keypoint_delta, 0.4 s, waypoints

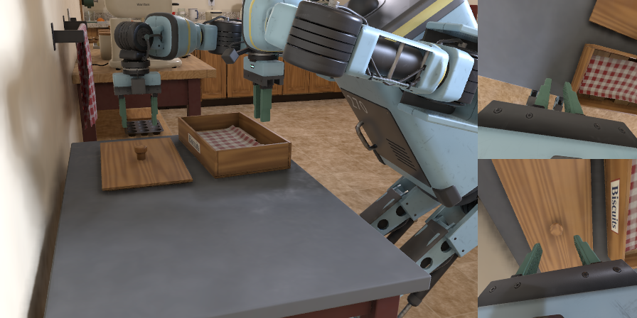R -250 300 1150, 0 100 -1, 96 0 29, 63. L 52 247 1011, 0 100 0, -36 0 93, 24. Base. Camera 416, 0 33 94, 100 0 0

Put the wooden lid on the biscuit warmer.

R496582506500499501500499499 L499500499501500500501499500 B500500500
